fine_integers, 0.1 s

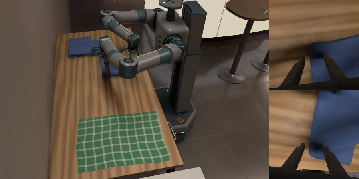R 347 110 860, 0 -11 -99, 1 -99 11, 61. L 531 107 860, 0 -11 -99, 1 -99 11, 60. Base. Camera 604 1511 1972, -14 -72 -68, -98 19 0
34725,11005,85993,30293,224,54,6058,53084,10708,86040,30290,132,-18,5976,0,0,0

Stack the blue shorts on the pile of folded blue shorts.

34693,11228,83739,30117,228,-12,6058,53057,10714,83795,30120,132,62,5976,-1,18,1
